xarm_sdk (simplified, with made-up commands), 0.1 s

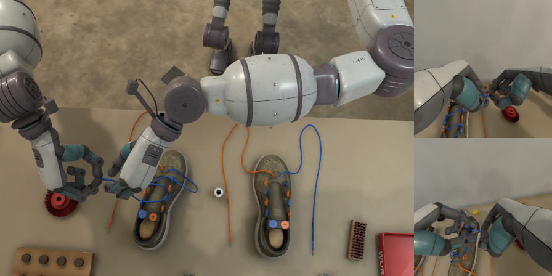R 884 -269 187, -2 68 -73, 98 -11 -14, 0, tips 24 48 133, 28 65 136, 8 56 79. L 881 -235 208, 24 -63 -74, -97 -10 -22, 3, tips 21 -41 153, 24 -75 155, 9 -54 93. Base. Camera 980 5 1023, -27 -6 -96, -16 99 -1
right.set_servo_cartesian([883.7, -268.5, 186.8, -169.5, -41.9, 76.4])
right.set_gripper_position(0)
right.move_thumb(24.5, 48.1, 132.7)
right.move_index(28.1, 65.1, 136.0)
right.move_middle(8.4, 55.6, 78.7)
left.set_servo_cartesian([881.0, -235.2, 207.6, -163.4, -39.2, -94.6])
left.set_gripper_position(22)
left.move_thumb(21.2, -41.1, 153.3)
left.move_index(23.7, -74.9, 155.1)
left.move_middle(8.7, -54.3, 92.5)
base.move(0.0, 0.0, 0.0)

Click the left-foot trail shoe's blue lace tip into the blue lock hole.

right.set_servo_cartesian([883.8, -268.4, 186.7, -169.5, -41.9, 76.3])
right.move_thumb(24.6, 51.6, 130.9)
right.move_index(28.5, 61.5, 133.6)
right.move_middle(8.4, 55.7, 78.7)
left.set_servo_cartesian([881.1, -235.6, 207.0, -163.5, -39.4, -94.6])
left.set_gripper_position(16)
left.move_thumb(21.1, -41.2, 153.3)
left.move_index(23.7, -73.9, 155.1)
left.move_middle(8.7, -54.3, 92.6)
